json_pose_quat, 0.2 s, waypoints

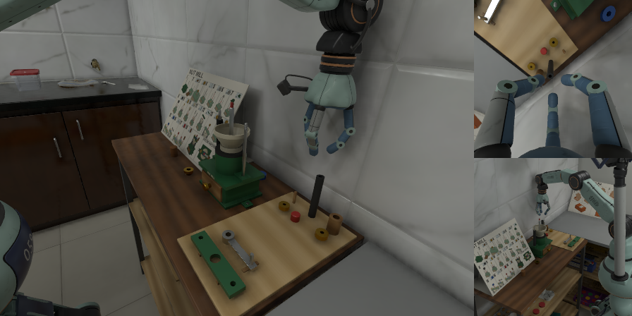R 611 -195 191, 0 1 -100, 96 28 0, 32, tips 0 -24 147, 21 12 146, -21 12 146. Base. Camera 196 -485 394, 51 73 -45, 83 -55 4
{"arm": {"position": [0.611, -0.195, 0.191], "rotation": [0.002, -0.602, -0.799, -0.003], "gripper": 0.032, "thumb": [0.000, -0.024, 0.147], "index": [0.021, 0.012, 0.146], "middle": [-0.021, 0.012, 0.146]}, "base": [0.000, 0.000, 0.000]}

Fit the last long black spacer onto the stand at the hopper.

{"arm": {"position": [0.616, -0.208, 0.165], "rotation": [-0.002, -0.604, -0.797, -0.002], "index": [0.020, 0.012, 0.146]}}
